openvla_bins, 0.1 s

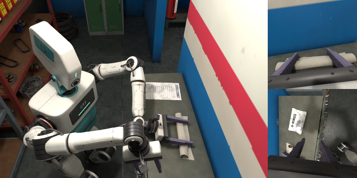R 64 315 823, 25 69 68, -97 19 16, 61. L 268 215 1053, 97 20 15, -2 69 -72, 116. Base. Camera 914, 0 -72 -70

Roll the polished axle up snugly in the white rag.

128 128 128 128 128 128 121 139 129 129 128 127 127 232 128 128 128
